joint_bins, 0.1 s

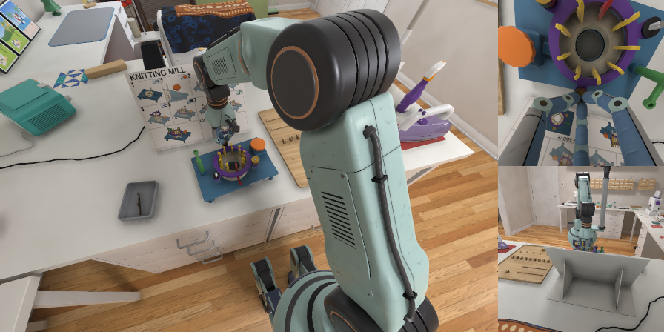R joints -15 26 84 -3 59 -63, 517 139 132, 0 0 -100, 19 98 0, 7, tips 0 -11 146, 11 6 146, -9 7 146. Torso joints 154. Camera 49 189 642, 53 -16 -83, -30 -96 0

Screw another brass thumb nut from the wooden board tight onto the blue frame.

129 128 128 129 129 171 15 128 128 128 128 128 128 128 128 128 128
